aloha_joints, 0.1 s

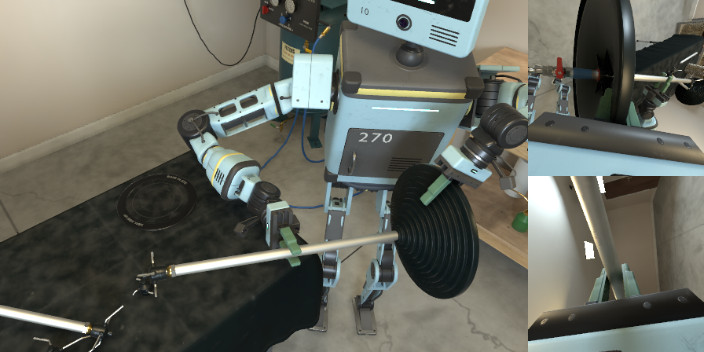R joints 47 71 -50 124 132 27 -159, 530 -272 215, 91 38 15, 16 0 -99, 22. L joints 134 34 -98 113 -69 56 -82, 417 15 292, 20 -51 -83, 27 -79 55, 15. Torso joints 491. Camera 1095 -302 959, -73 -5 -68, -7 100 1
[2.347, 0.599, -1.714, 1.978, -1.201, 0.977, -1.434, 0.14, 0.822, 1.241, -0.879, 2.166, 2.309, 0.479, -2.767, 0.20, 0.491]

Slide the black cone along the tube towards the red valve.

[2.344, 0.623, -1.704, 1.991, -1.198, 0.971, -1.452, 0.00, 0.816, 1.244, -0.875, 2.161, 2.312, 0.479, -2.748, 0.00, 0.492]
